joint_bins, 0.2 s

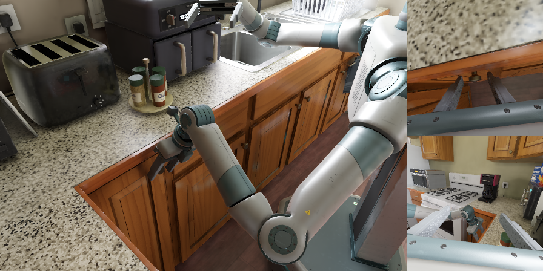R joints 75 23 -46 96 -64 55 -25, 598 97 1159, -8 99 -15, 99 7 -8, 128. L joints 37 47 -23 113 -133 96 5, 658 383 782, 48 -1 -87, -40 -89 -21, 60. Torso joints 561. Camera 310 960 1423, 27 -75 -60, -94 -33 0

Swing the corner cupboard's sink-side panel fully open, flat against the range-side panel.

128 128 128 128 128 128 128 255 128 128 128 128 128 128 128 56 128
